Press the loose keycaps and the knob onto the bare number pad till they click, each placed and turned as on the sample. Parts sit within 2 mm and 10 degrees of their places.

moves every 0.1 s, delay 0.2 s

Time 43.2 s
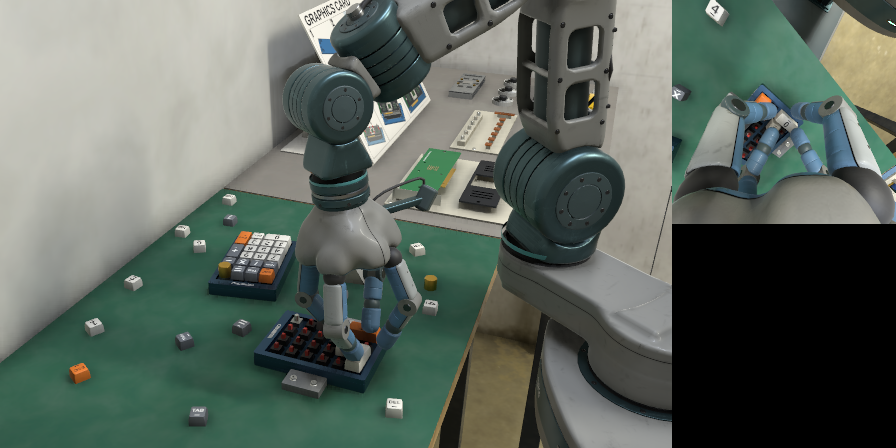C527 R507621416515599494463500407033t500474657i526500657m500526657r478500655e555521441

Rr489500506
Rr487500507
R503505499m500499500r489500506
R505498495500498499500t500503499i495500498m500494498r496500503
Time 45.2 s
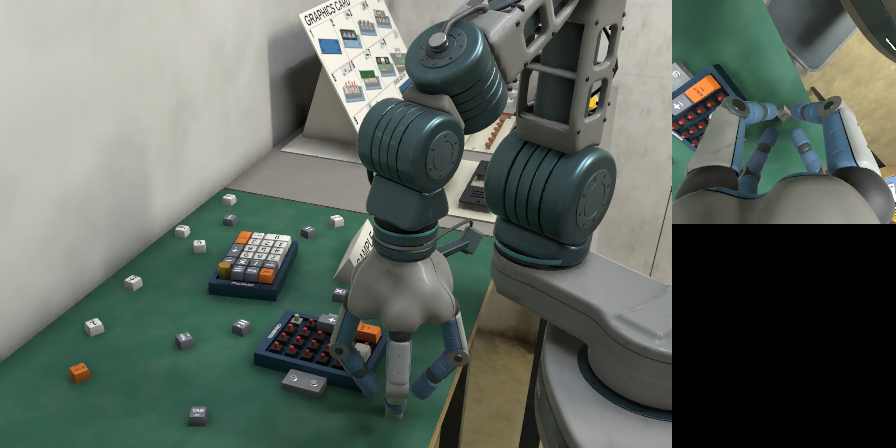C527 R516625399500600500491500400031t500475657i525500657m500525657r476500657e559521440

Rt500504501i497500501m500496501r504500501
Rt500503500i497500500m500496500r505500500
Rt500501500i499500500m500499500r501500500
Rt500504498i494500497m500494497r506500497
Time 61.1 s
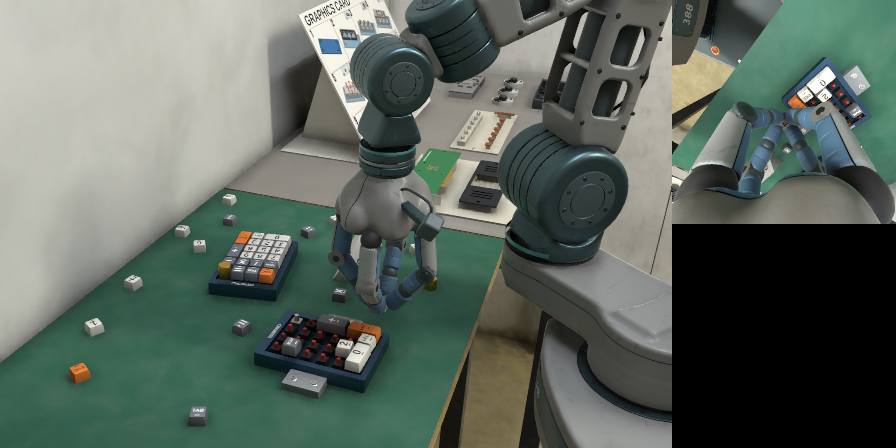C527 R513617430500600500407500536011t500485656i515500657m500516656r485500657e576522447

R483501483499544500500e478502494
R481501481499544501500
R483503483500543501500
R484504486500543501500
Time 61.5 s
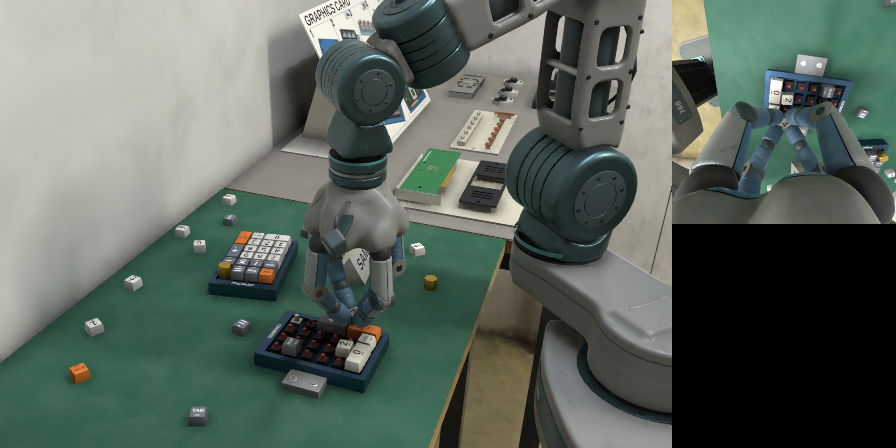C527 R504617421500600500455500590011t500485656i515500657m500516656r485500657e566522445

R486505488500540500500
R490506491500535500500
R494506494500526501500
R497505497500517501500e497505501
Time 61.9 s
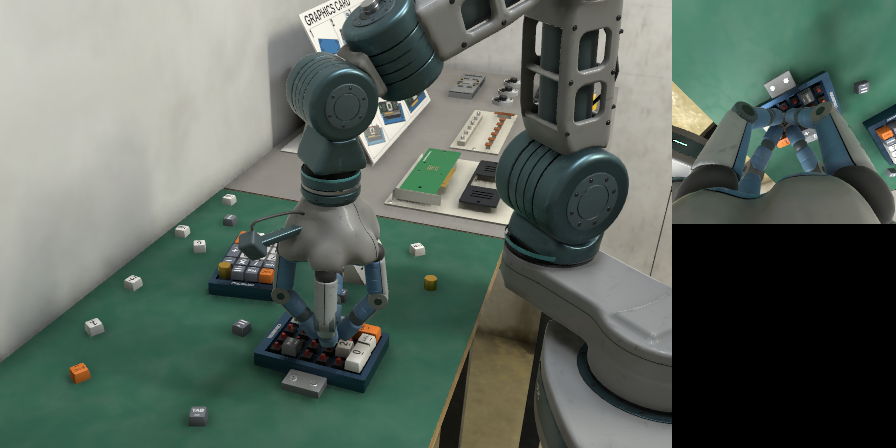C527 R498619415500600500515500599011t500485656i515500657m500516656r485500657e558522441

R499503499
R501501500499502500500
Re505509499
Re509515497
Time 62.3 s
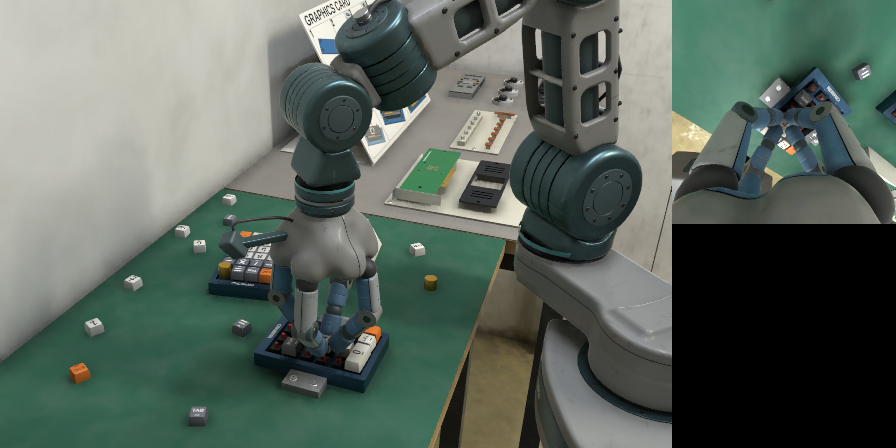C527 R496621414500600500536500593011t500485656i515500657m500516656r485500657e555523440

hold
hold
hold
R501502501t500504498i492500496m500493497r509500496
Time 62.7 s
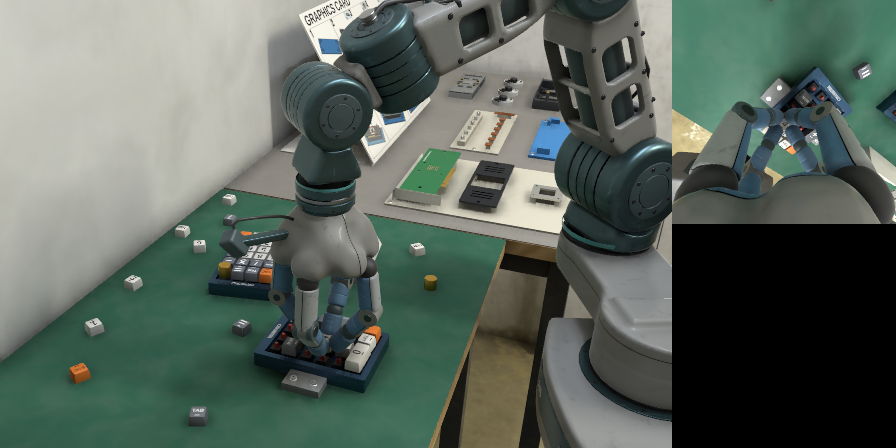C527 R496621414500600500536500593011t500485656i515500657m500516656r485500657e557527439

R500504501t500501500i497500499m500498499r503500499
Rt500499500i501500500m500501500r499500500
Rt500497500i503500500m500503500r497500500
R500499500t500496500i504500500m500504500r496500500
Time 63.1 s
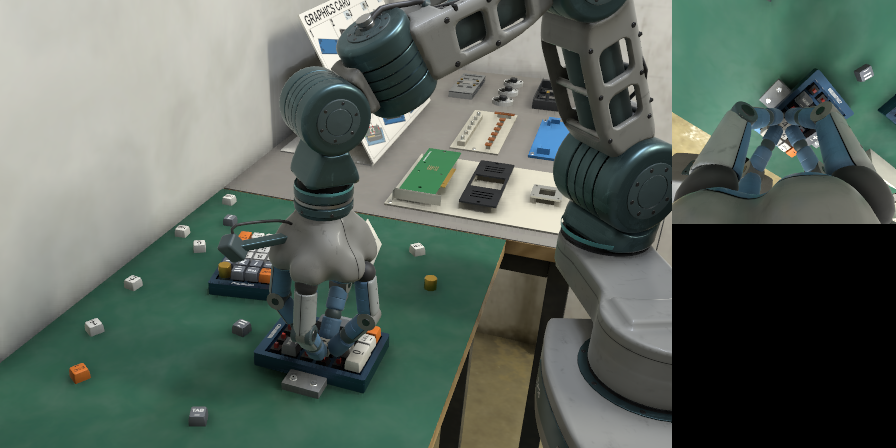C527 R496622414500600500536500593013t500485657i516500657m500517657r484500657e557527439

R501497500500500499500t500500499i500500499m500500499r500500499
R505494498499500496500t500493500i507500500m500506500r493500500
R510491496497500492500t500493500i507500500m500506500r493500500
R511494496496500490500t500492501i508500501m500507501
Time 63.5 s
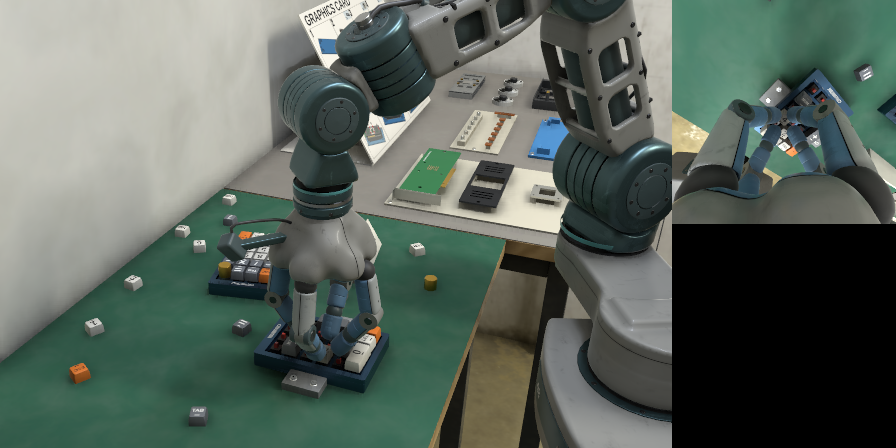C527 R496622414501600500536500593019t500482656i518500657m500519657r481500657e557527439

R510499497496500490500
R506502499497500493500r498500501
R502504500
R499505501
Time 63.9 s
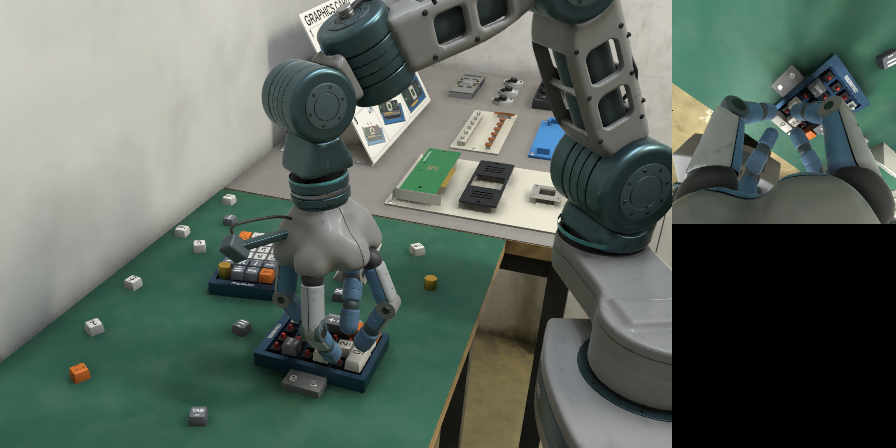C527 R501620412514599495536500593032t500474657i526500657m500526657r475500657e554528441

R498506501
R497509501
R498511501
R500510500i507500503
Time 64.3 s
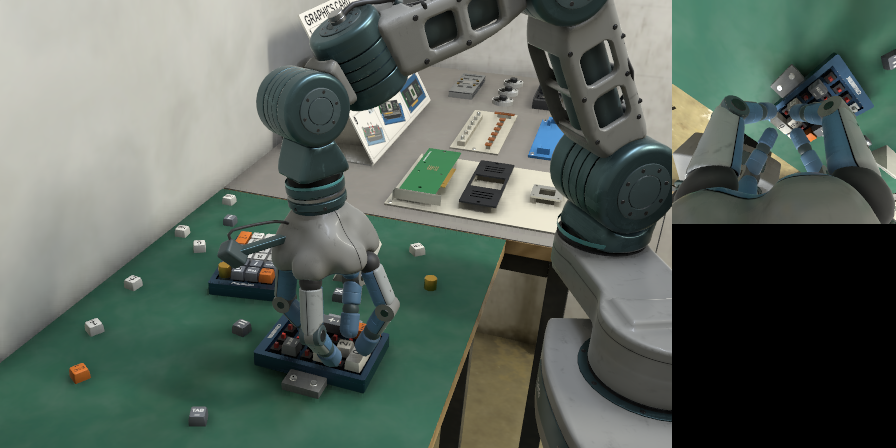C527 R501621413515599494536500593033t500474657i523500656m500526657r474500658e552529441

R501508500i510500505
Ri512500506
Ri514500507
R502506499i512500506r502500499
R498500497t500503499i504500503m500495498r507500497
R492493495500498499500t500506498i499500501m500490497r511500496
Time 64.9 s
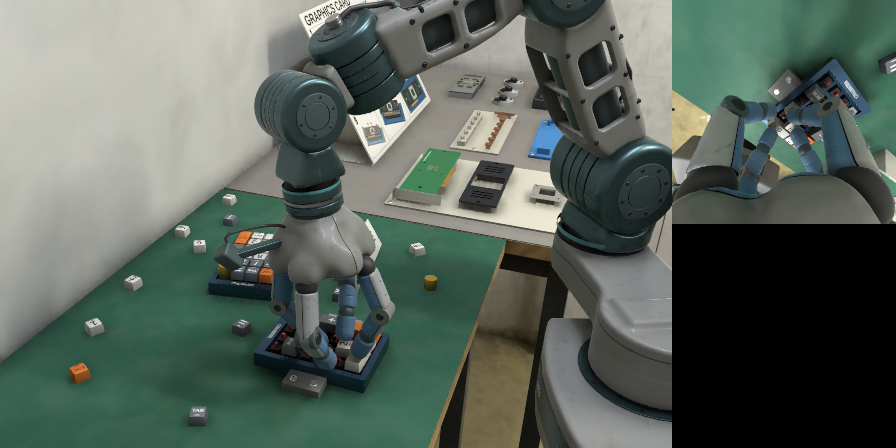C527 R500622413514599494536501593033t500474657i519500653m500526657r474500658e552529441

R479489489500495501500t500507497i495500498m500488495r512500495
R469488484500492503500t500498501i504500502m500502501r496500502
R460493479500489505500r492500503
R454498476501488506500
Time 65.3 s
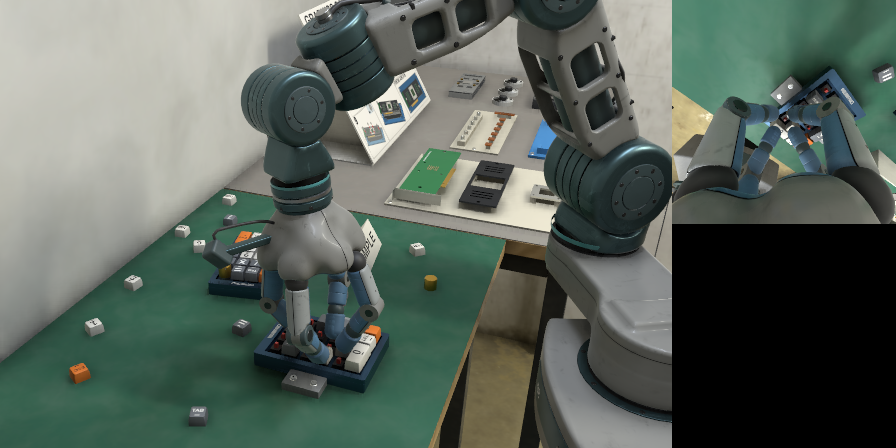C527 R496619411514599495533500594021t500479655i520500655m500519655r482500655e548530440

R455501477501487506500
R458503478501486506500m500502501
R466507482501487506500
R474511486501489506500
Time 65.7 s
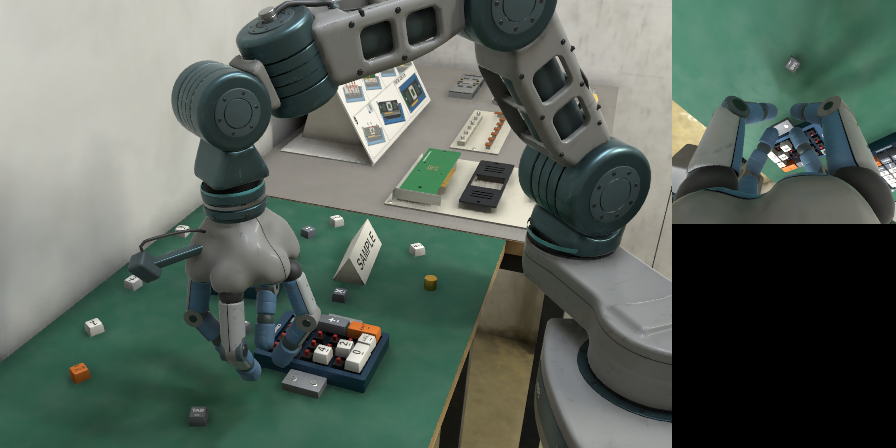C527 R477618401508600497516502599031t500475657i525500657m500524657r475500657e535534433

R484513492501492505500
R492512497501495503500
R497507499
Re503504500
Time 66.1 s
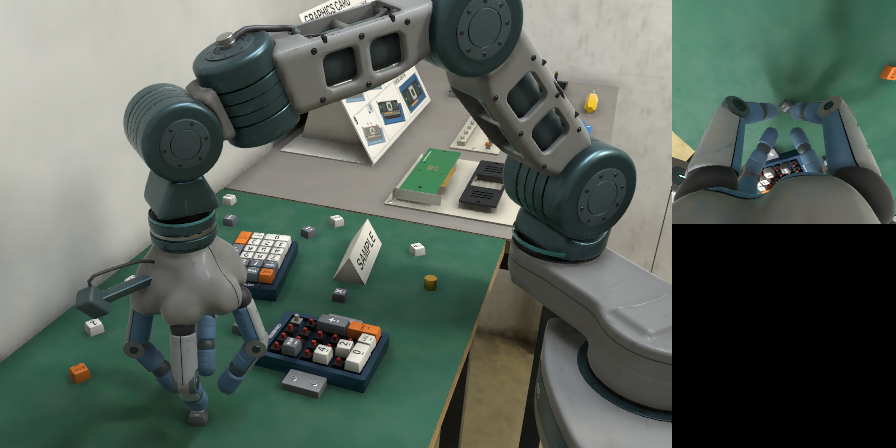C527 R465622395501600499499501600032t500475657i525500657m500525657r475500657e527538426

hold
hold
R500511500500499500500i499500500m500499500r501500500
R500520499t500503499i494500498m500494498r506500498
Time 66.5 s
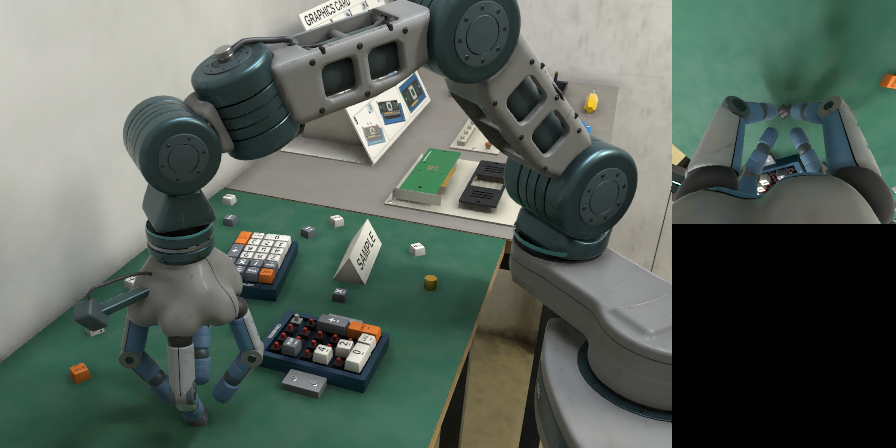C527 R464624395500600500497500600032t500475657i525500657m500525657r475500657e527539426

R500517499500499500500t500504500i495500500m500495500r505500500
R500508500t500509500
Rt500503501i497500501m500497501r503500501
Rt500504500i496500500m500496500r504500500
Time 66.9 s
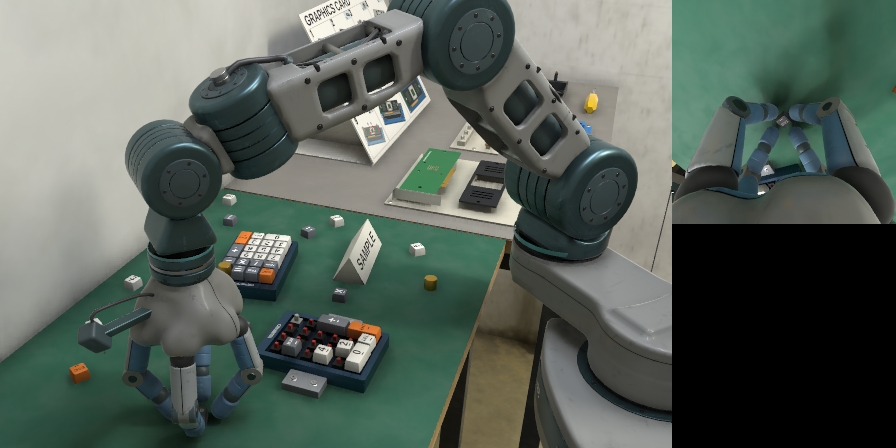C527 R464629395501600500496500600028t500476657i523500657m500523657r477500657e525541425

Rt500503500i495500500m500495500r505500500
Rt500503499i496500498m500496498r503500498
Rt500506497i492500496m500492496r508500496
Rt500508496i489500494m500489494r511500494
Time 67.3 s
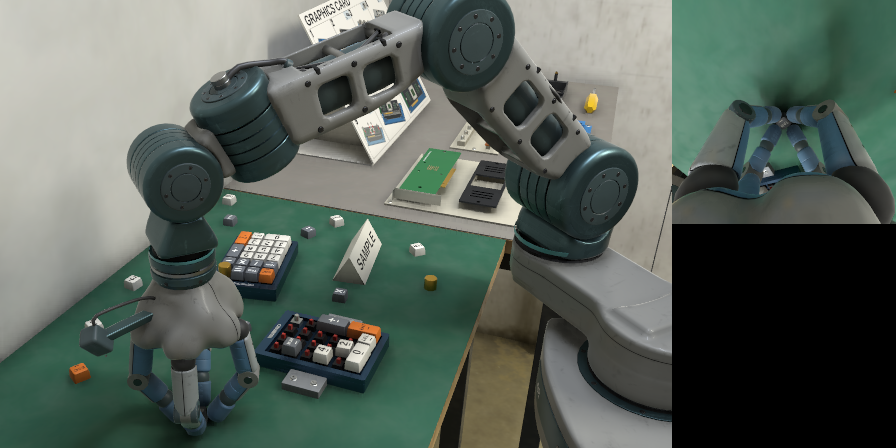C527 R465630395500600500496500600017t500482657i518500657m500518657r482500657e525541425

Ri490500495m500490495r510500495
hold
R500499500
R501492501500498500500
R503483503500494500500e507496504
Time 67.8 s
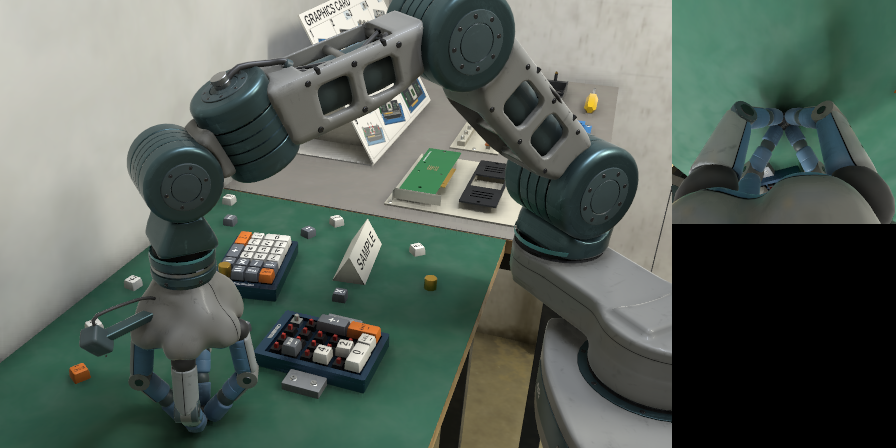C527 R465630395500600500496500600012t500485656i515500656m500516656r485500656e525541425

R508475511500486500500e515492509
R514473520500477500500
R521479531500469500500
R527489538500463500500
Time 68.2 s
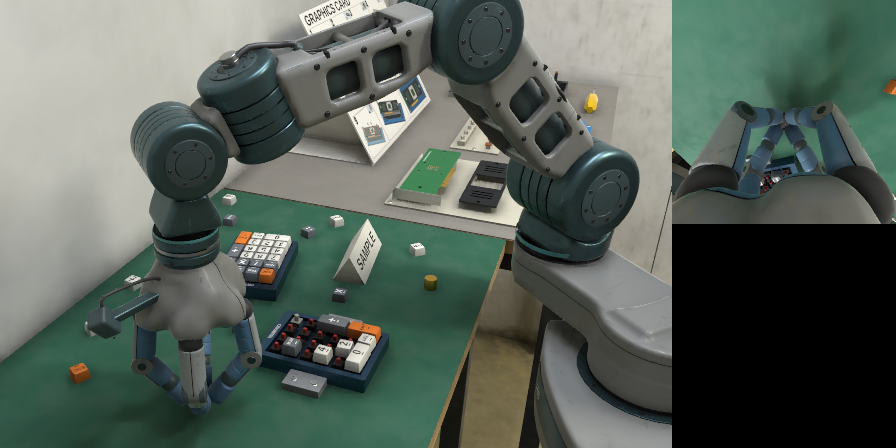C527 R466623397500600500485500599012t500485656i515500656m500516656r485500656e529539427

R529496541500461500500
R527500539501461499500
R522505531501464499500
R517509524500468499500
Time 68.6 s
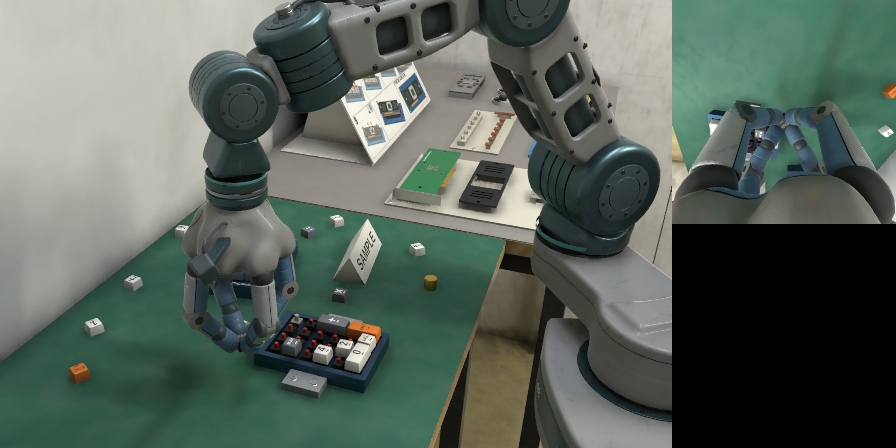C527 R475617410499600499444500583012t500485656i515500656m500516656r485500656e542532436

R511510516500476499500
R506510509501485500500
R502506503501493500500
R501502501
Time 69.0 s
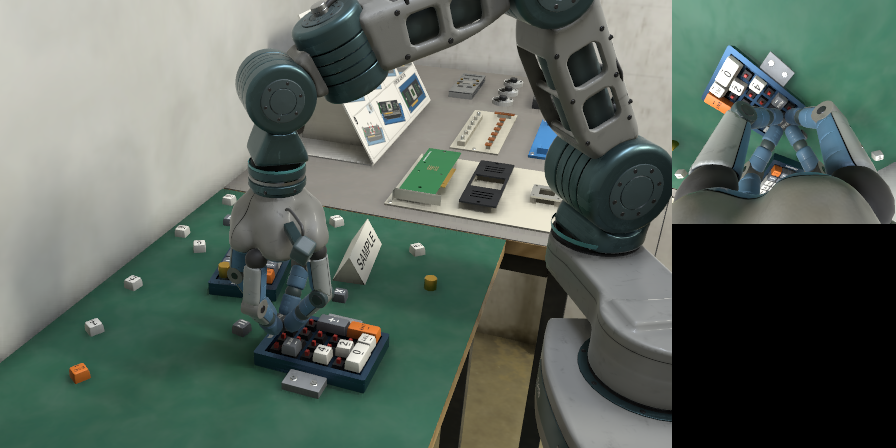C527 R484621423500600500409500542012t500485656i515500656m500516656r485500656e549529441

hold
hold
R500501499t500504498i494500497m500493497r507500497
R499502499t500501499i498500499m500498499r502500499
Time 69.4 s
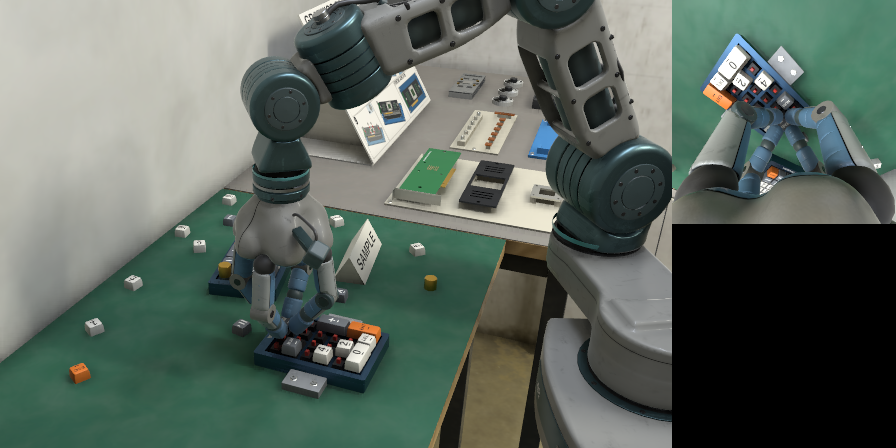C527 R485622424500600500407500536012t500485656i515500656m500516656r485500656e549529441

R499502499t500499500i501500500m500501500r499500500
Rt500497500i503500500m500503500r497500500
R500499500t500497500i503500500m500503500r497500500
R501497499499500499500t500500499i500500499m500500499r500500499
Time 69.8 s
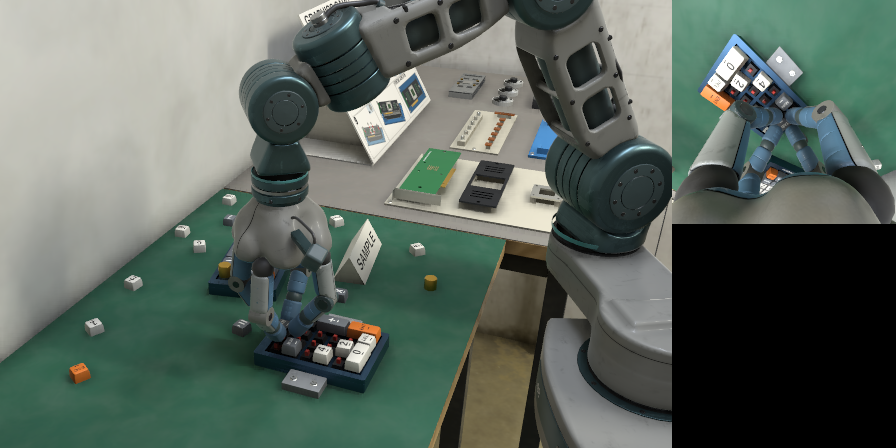C527 R485623424500600500407500536014t500484656i517500656m500517656r483500656e549530441

R505492498498500496500t500493500i506500500m500506500r493500500
R509488497497500492500t500493501i507500501m500507501r493500501
R510492496496500490500t500493501r493500501
R509499497496500490500t500496501i505500501m500505501r496500501e489508504
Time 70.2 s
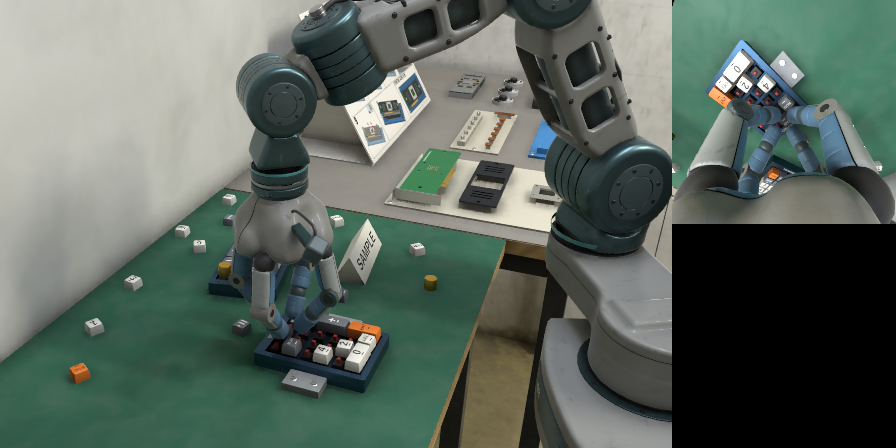C527 R486620423504600499407504536022t500479656i520500656m500520656r480500656e549529442

R506502499497500493500
R502503500
R499505500
R498506500
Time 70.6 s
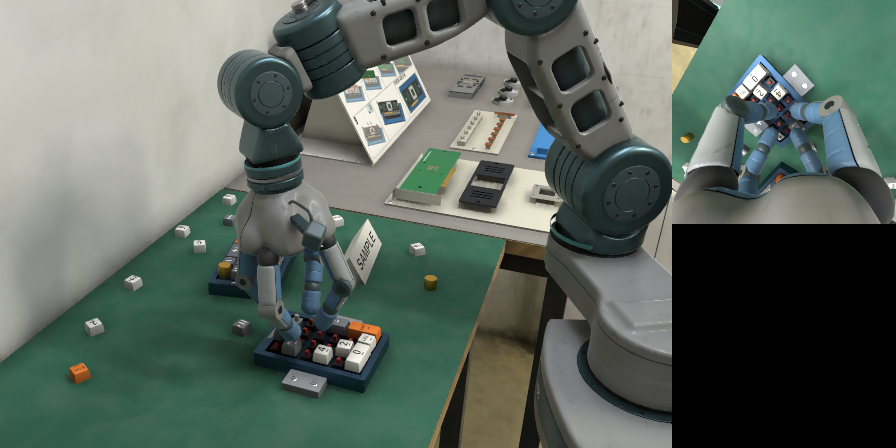C527 R490619422515599494408516535033t500474657i526500657m500526657r475500657e545531443

R498508501
R498511502
R499510501
Rm500507504
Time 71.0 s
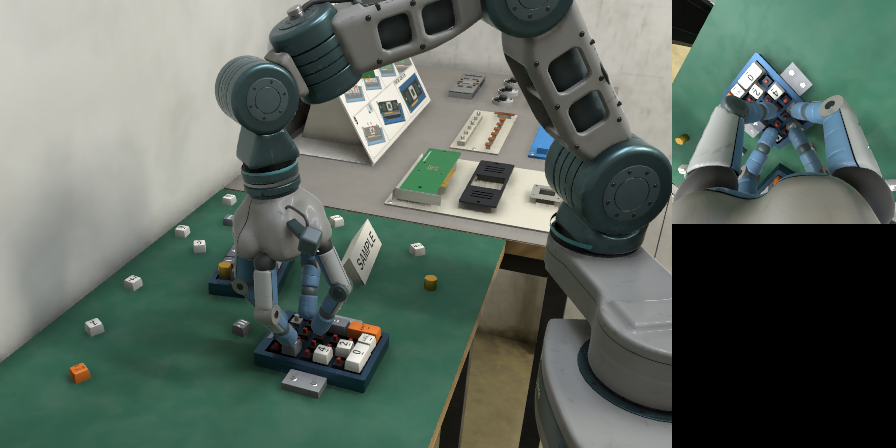C527 R489621422515599494408516536029t500474657i526500657m500522655r474500657e544532443

Rm500510505
Rm500511506
R501505499
R497498499500498499500t500503499i495500499m500504503r504500499
R489491497499496499500t500506498i491500497m500499501r509500497
R473488495499490501500t500508497i488500495m500494497r512500495
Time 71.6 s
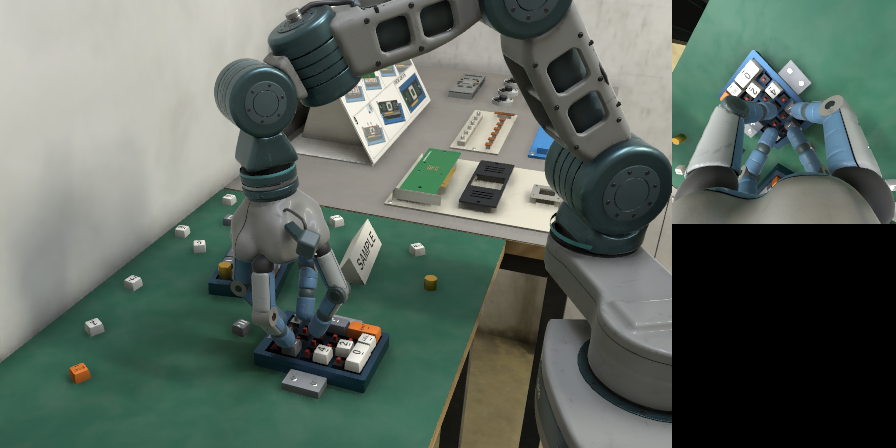C527 R488622422514599494408515536027t500474657i526500657m500520654r474500657e544532443

R459489493499484503500t500498501i503500501m500503501r497500501
R448494490498478504500
R441498489498474505500
R438500489499472506500t500498501m500503502e453528486
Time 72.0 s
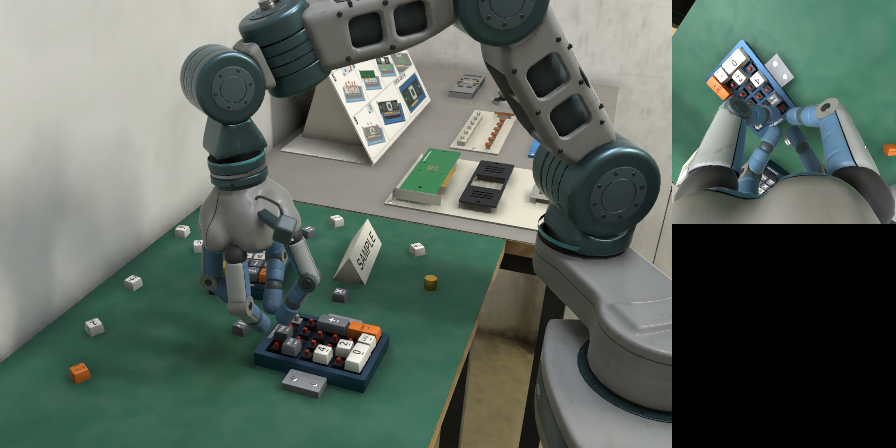C527 R478618420513599495403514522020t500480655i518500654m500519654r483500654e536535441

R438500488500471506500
R441501489500471506500
R446502489500472506500
R456506491501474506500
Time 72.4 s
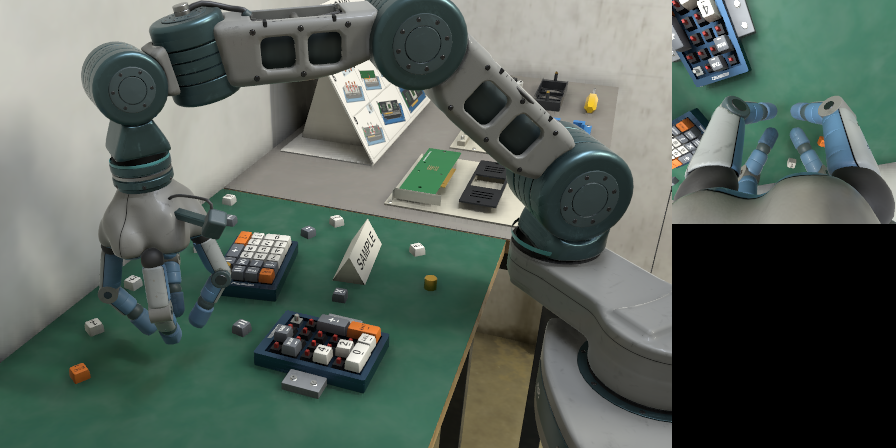C527 R452617416508600497402508481032t500474657i526500657m500526657r475500657e515545436

R466510493501477505500
R478513496501483504500
R487512498501489503500
R496508500500495502500
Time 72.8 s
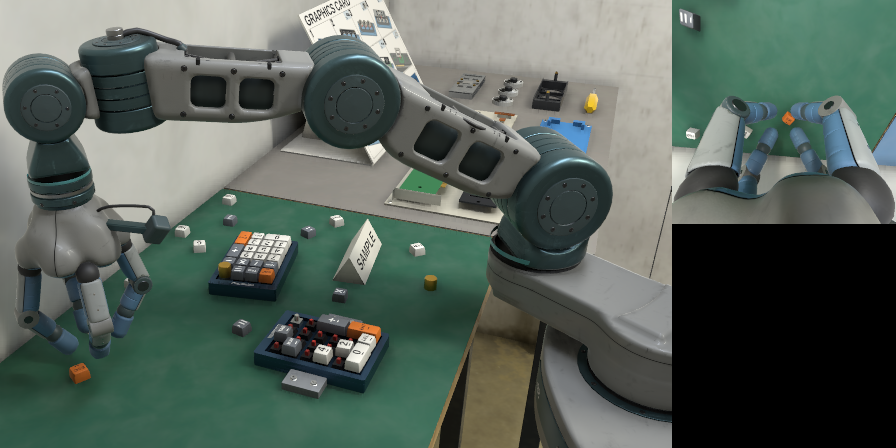C527 R432620412503600499416502445032t500474658i526500657m500525658r475500657e500558429

hold
hold
hold
R499510500m500499500
